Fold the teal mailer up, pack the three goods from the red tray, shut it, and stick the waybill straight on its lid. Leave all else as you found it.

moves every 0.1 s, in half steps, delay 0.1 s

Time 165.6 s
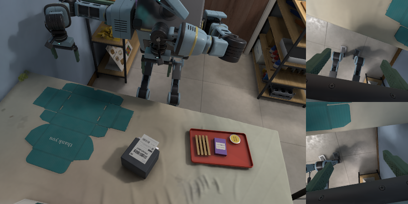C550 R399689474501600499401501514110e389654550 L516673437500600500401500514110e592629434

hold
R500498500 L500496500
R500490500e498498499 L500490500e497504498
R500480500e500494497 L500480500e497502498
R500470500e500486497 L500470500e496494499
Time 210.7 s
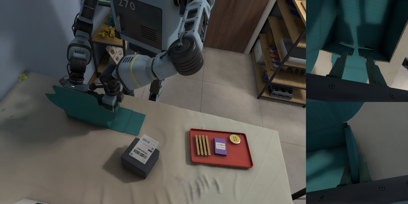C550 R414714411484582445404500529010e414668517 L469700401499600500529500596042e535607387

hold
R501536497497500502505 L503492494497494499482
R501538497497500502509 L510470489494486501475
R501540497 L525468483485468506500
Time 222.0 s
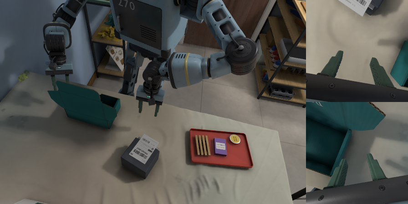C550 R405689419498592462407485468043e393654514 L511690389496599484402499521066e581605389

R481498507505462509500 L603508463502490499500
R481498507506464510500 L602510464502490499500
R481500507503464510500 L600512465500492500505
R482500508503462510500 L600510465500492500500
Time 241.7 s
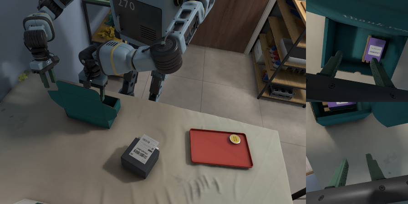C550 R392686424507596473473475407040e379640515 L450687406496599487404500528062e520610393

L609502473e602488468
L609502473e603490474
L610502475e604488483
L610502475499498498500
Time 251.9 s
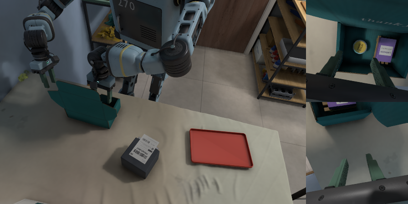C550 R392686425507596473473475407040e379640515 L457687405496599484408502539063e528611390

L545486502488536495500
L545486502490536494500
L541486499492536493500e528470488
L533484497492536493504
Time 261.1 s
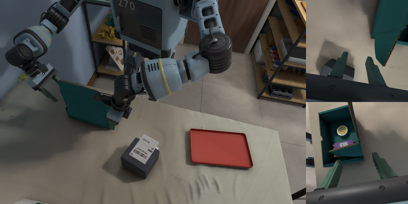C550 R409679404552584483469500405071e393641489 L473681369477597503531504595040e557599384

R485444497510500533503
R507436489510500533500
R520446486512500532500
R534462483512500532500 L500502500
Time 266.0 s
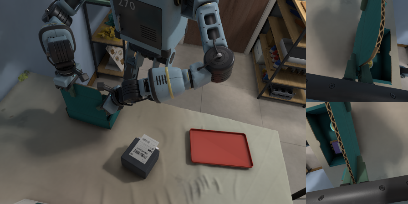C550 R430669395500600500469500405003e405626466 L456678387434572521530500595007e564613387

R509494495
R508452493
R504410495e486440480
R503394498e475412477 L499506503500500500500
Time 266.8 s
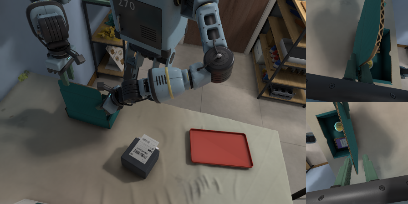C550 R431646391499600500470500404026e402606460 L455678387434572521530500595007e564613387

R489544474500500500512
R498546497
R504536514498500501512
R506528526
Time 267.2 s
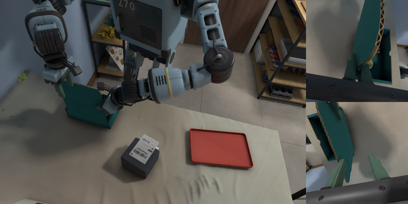C550 R429653386500600500470500405056e406606458 L455678387434572521530500595007e564613386

R511530535500500500507
R509536532502500499500
R508546525502500499494
R505550520
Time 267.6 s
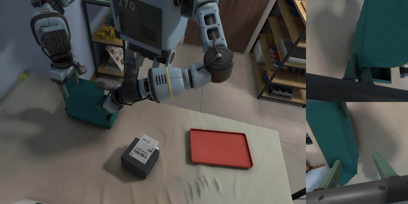C550 R431658392500600500470500405069e402611461 L456678388434572521531500595007e564613387

R505550520500500500473
R504546519
R505542516497500499500
R502528511
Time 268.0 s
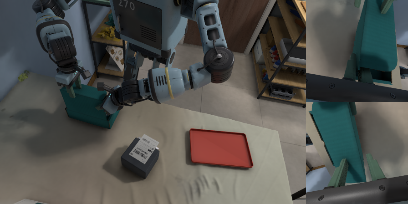C550 R432667396500600501470501405042e400616464 L455678388433572521530500595007e564613387

hold
hold
hold
L497510495502496499510
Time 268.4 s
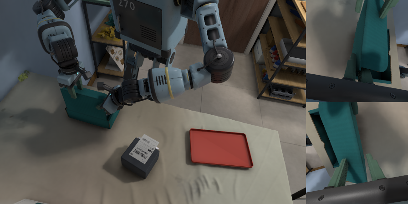C550 R433669398500600500470500405042e399618466 L455678388434572521531500595007e564613386

L496514493502496499527
L500518496
L506516499499498498528
L516516500498498497500
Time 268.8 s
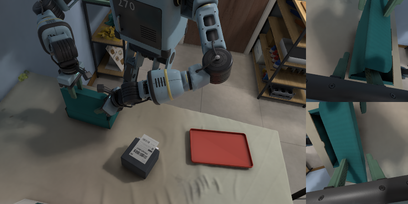C550 R433669398500600500470500404042e399618466 L455681387434572521529499596041e563615387

L523510500498500492514
L532506495496500486500
L541502490494500482504e510468494
L553502483492500475500
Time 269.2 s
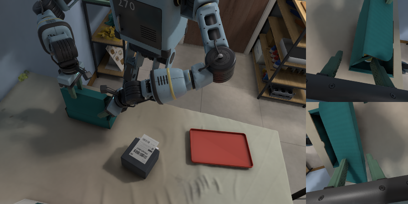C550 R433669398500600500470500405042e399618466 L461683387439577519529500596066e565613387

L564508486491500468477
L562522510494500474500
L550534538496500481463
L531542561497500488500
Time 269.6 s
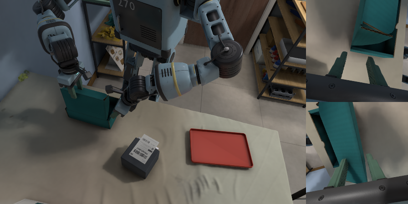C550 R433669398500600500470500404042e399618466 L474685387454588514529499596037e568606386

L510542573497500490471e484510500
L496542584498500492500
L485538581499500494500
L484538556
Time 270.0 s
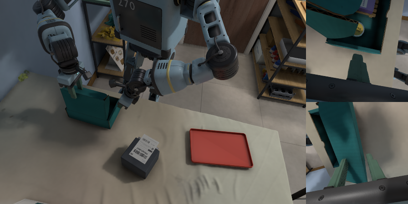C550 R433669398500600500470500404042e399618466 L475694403460591512529500596000e566609386

L485532522
L490526503
L497522499
R499506498
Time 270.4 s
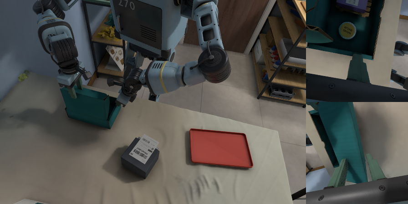C550 R433669398500600500470500405042e399618466 L473699408461591512529500596000e561614387

L502522499
hold
hold
hold
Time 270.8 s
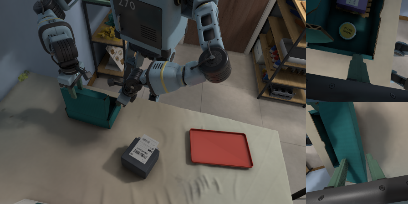C550 R433669398500600500470501405042e399618466 L473699408460591512529500596000e561614387

hold
R501508513492498502494
R505516532482498506500
R506526543476498507500
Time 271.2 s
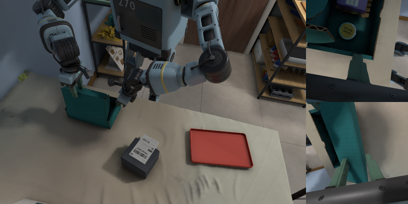C550 R433670400499600497471496404036e398619467 L473699408460591512529500596000e561614387

R507534544475498508500
R508540542475500508500
R506544538475500508500
R505548532475500508500
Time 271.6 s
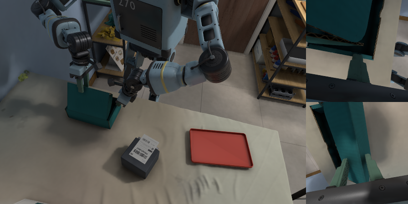C550 R436674409494598481472480406037e390625478 L473699408460591512529500596000e561614387

R502546524476500507504e483528538
R501544518478500506500e489524532
R500542512480500505506
R500538507
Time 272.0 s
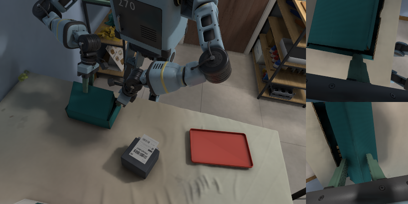C550 R438684416489592463474461412044e386631486 L473699408460591512529500596000e562614387

R500536504497500502504
R498534501
R499530498498500501505
R498528497
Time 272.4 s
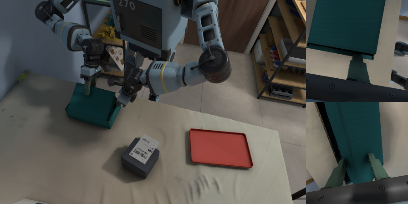C550 R438691418488591460474458413054e387635489 L473699408460591512529500596000e561614387

R498522501502500499510
R504514519512500497500
R508508537522500494500
R510510536528500493500
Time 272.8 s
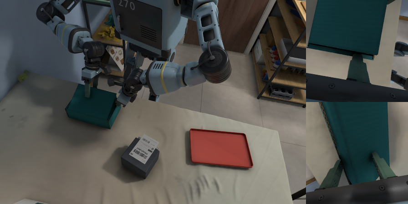C550 R439695421489593465474463411065e387637490 L473699408460591512529500596000e561614387

R505516525532500491491
R503520512533500490500
R502522508532500491496
R500522504522500494500
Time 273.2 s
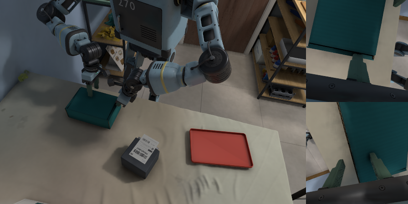C550 R440698426496599486472485405054e389636488 L473699408460591512529500596000e561614387

R498520501
R499516498
R499512498502500499500
hold
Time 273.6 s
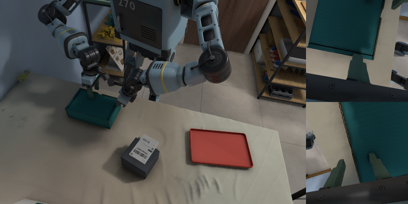C550 R440700426497600492471492404054e391637486 L473699408460591512529500596000e561614387

hold
R498486501 L501498497
R497464499503502501500 L501478497497500495510
R486462492502516499500 L505472497484498493508
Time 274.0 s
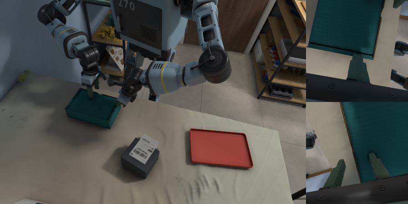C550 R440698426498600493471493404054e390637486 L473699408461591512529500596000e562614386

R476478491502530496496 L514480496472496491510e489484497
R470490492502536496500 L519490496467494487500
R468492489502538496500e491492505 L518492494464492486506
R468492489501538495500 L518492494462492487500
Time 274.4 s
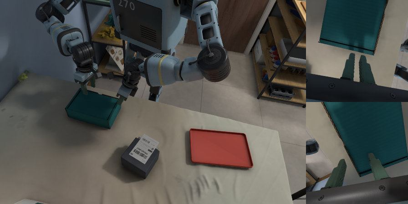C550 R435693424498600495452495413050e389635486 L476694407468594491526518595017e560611386

R470490488501538495496 L518490494463494489506
R472492491502538496500 L518488494465494488500
R472492491502538496500 L519490496465494488505
R469494490502538496500 L521492492466496490500
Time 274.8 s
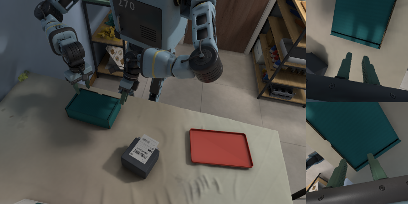C550 R428691422501600497429498430046e387634488 L479691405477591464524541588029e553612386

R468492489502538496495 L525494488466498494500
R471492489502538496500 L534496475469506502500
R472492491502538496500 L544500465473512509500e542494496
R471492489502538496500 L552502454473518513500e576494499
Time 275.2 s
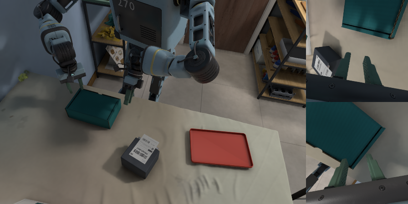C550 R422689419503600498412502453041e386634489 L485689401477580444525560576029e550614386

R471490489501538495496 L552504451475522517500e608508511
R471490489500538496500 L555504452476522519500e630516524
R471492489502536496500 L558506452476522519500e635516537
R471492489502536496500 L555502452476524519500e629510547
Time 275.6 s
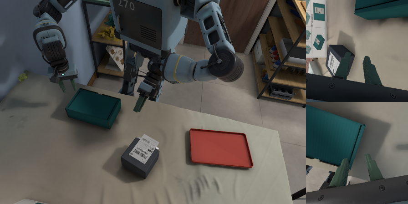C550 R415686417506600498402505480037e385634490 L497690391459564436527576559029e572615388

R470490488502538496496 L556502449474522520500e619502553
R469492490502538496500 L557506443476518519500
R470488488501538497500 L559508435477514516500
R470494488502538496500 L562512424479510515500
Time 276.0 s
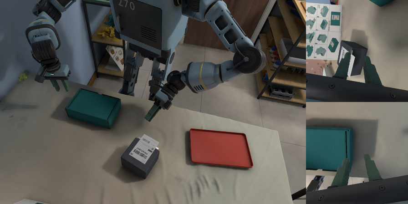C550 R409684415508600498400508505033e385633490 L508690381443548433524587542029e596616398

R472492488502534496500 L561514422481504511500
R482494492501522497500 L538510450490502506500
R494500497500508500497 L512502481
hold
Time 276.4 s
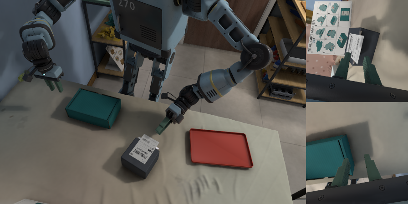C550 R404683413510599497405510529033e385632489 L519693367436534431519594530029e603614403

R501500502 L500500500
hold
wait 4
R501502502 L499500503
R501504502
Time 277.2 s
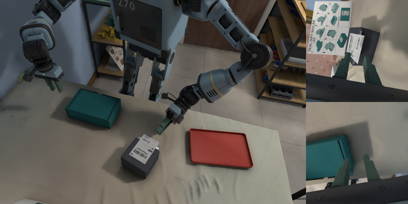C550 R404683413509600497405510528030e385632489 L519692367437534431519594530029e603614403

hold
hold
hold
L487508486e480506486
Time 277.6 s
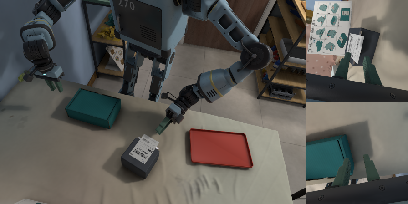C550 R404683413509600497405510528030e385632490 L519692367437534431519594530029e603614403

L474516471
R500500500 L465518465
L469516467
L480512477
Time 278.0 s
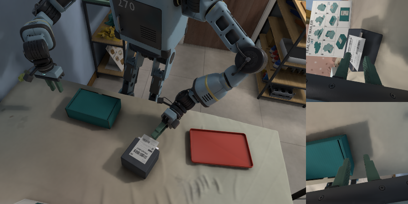C550 R404683413509600497405510528030e384633490 L514695361436534431518594529029e598616400

L487508486500498500500
hold
L499502498500500500500
hold
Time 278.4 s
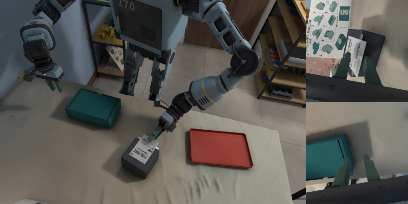C550 R404683413509600497405510528030e385633490 L511697358437534430518594530029e594618398

L500500500500500500471
hold
hold
hold
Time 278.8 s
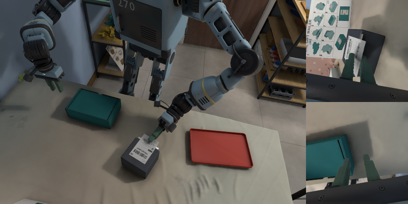C550 R404683413509600497405510528030e385633490 L511697358437534430518594530006e594618398

hold
hold
L500506500505500497500
L499498498509500495500
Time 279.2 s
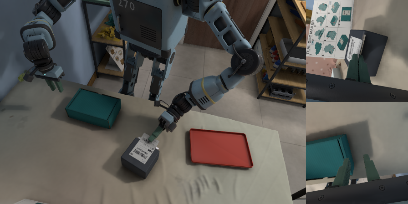C550 R404683413509600497405510528030e385633490 L511695358437532430517594528000e595618399

L496486493512500493500
L493470488512500493500
L491456484509500495500
L489452485507502496500e510460497
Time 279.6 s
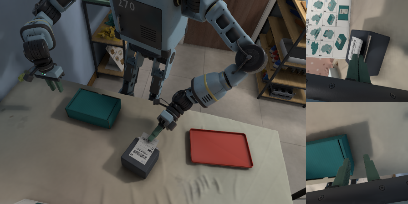C550 R404683413509600497405510528030e384633490 L510691357438540432521591535000e597614398

L488448484
L489444481497500502500
L493458488495500503500
L498478492
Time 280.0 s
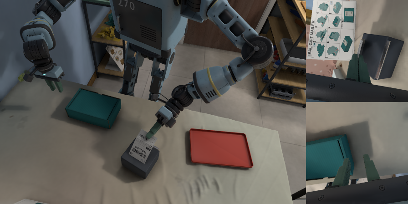C550 R404683413510600497405510528030e385632490 L508680353438541433522591536000e599607398

L499494498
hold
hold
L520488535498500501500
